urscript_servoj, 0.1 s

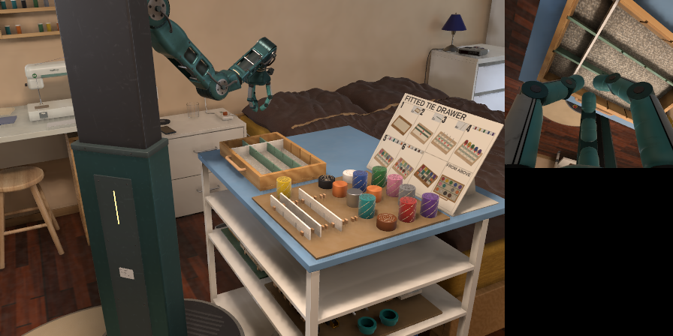R joints 25 35 80 38 -96 122, 566 -148 203, 1 2 -100, -72 -70 -2, 14, tips 0 -16 152, 13 7 152, -13 8 152. Torso joints 739. Base. Camera -1150 -758 724, 86 32 -39, 34 -94 -3
servoj([0.4343, 0.6143, 1.4018, 0.6669, -1.6842, 2.1309])
rq_move(231)
set_thumb([0.000, -0.016, 0.152])
set_index([0.013, 0.007, 0.152])
set_middle([-0.013, 0.008, 0.152])
set_torso([0.739])
set_base([0.000, 0.000, 0.0000])

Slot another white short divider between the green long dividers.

servoj([0.4559, 0.5821, 1.4552, 0.6640, -1.6934, 2.1537])
set_thumb([0.000, -0.015, 0.152])
set_base([0.000, 0.000, 0.0002])
